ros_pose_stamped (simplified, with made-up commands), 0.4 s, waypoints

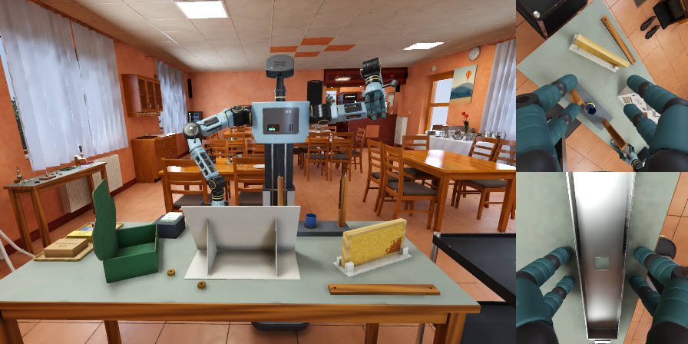R 309 -331 17, 0 0 -100, -100 -10 0, 66, tips 19 -41 131, 19 41 131, -19 40 131, -19 -40 131. L 423 381 565, 44 -1 -90, 70 -63 34, 51, tips 18 34 131, 19 -34 131, -19 -33 131, -19 34 131. Base. Camera 1513 -88 590, -97 -3 -24, -3 100 -2
right_pose: {position: {x: 0.3090, y: -0.3312, z: 0.0166}, orientation: {x: -0.740, y: 0.672, z: -0.001, w: 0.001}}
right_gripper: {position: 0.0659}
right_thumb: {thumb_x: 0.0186, thumb_y: -0.0410, thumb_z: 0.1311}
right_index: {index_x: 0.0186, index_y: 0.0411, index_z: 0.1306}
right_middle: {middle_x: -0.0186, middle_y: 0.0403, middle_z: 0.1306}
right_ring: {ring_x: -0.0186, ring_y: -0.0404, ring_z: 0.1305}
left_pose: {position: {x: 0.4234, y: 0.3812, z: 0.5653}, orientation: {x: 0.880, y: 0.418, z: 0.203, w: 0.100}}
left_gripper: {position: 0.0513}
left_thumb: {thumb_x: 0.0185, thumb_y: 0.0340, thumb_z: 0.1313}
left_index: {index_x: 0.0186, index_y: -0.0336, index_z: 0.1314}
left_middle: {middle_x: -0.0186, middle_y: -0.0334, middle_z: 0.1314}
left_ring: {ring_x: -0.0186, ring_y: 0.0339, ring_z: 0.1314}
base: {forward: 0.0000, left: 0.0000, turn_left: 0.000}

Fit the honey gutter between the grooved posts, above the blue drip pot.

right_pose: {position: {x: 0.3092, y: -0.3317, z: 0.0162}, orientation: {x: -0.741, y: 0.672, z: -0.002, w: 0.001}}
right_gripper: {position: 0.0270}
right_thumb: {thumb_x: 0.0186, thumb_y: -0.0212, thumb_z: 0.1282}
right_index: {index_x: 0.0186, index_y: 0.0146, index_z: 0.1268}
right_middle: {middle_x: -0.0186, middle_y: 0.0146, middle_z: 0.1268}
right_ring: {ring_x: -0.0186, ring_y: -0.0141, ring_z: 0.1268}
left_pose: {position: {x: 0.4235, y: 0.3811, z: 0.5653}, orientation: {x: 0.880, y: 0.418, z: 0.203, w: 0.100}}
left_index: {index_x: 0.0186, index_y: -0.0335, index_z: 0.1315}
left_middle: {middle_x: -0.0186, middle_y: -0.0333, middle_z: 0.1315}
left_ring: {ring_x: -0.0186, ring_y: 0.0338, ring_z: 0.1315}
base: {forward: 0.0001, left: 0.0002, turn_left: 0.000}
